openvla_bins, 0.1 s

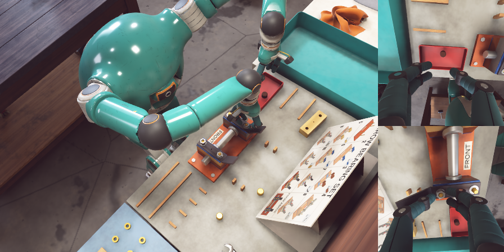R 192 -12 1256, 11 48 87, -71 -58 41, 20, tips 0 -19 146, 12 18 147, -12 18 147. L 270 -185 1307, 10 49 87, -65 69 -31, 34, tips 0 26 145, 12 -25 146, -12 -25 147. Base. Camera 1209, -11 -49 -86

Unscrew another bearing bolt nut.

128 128 128 134 150 167 41 128 128 128 128 128 128 128 128 128 128 128 128 128 128 128 68 128 128 128 128 128 128 128 128 128 128 128 128
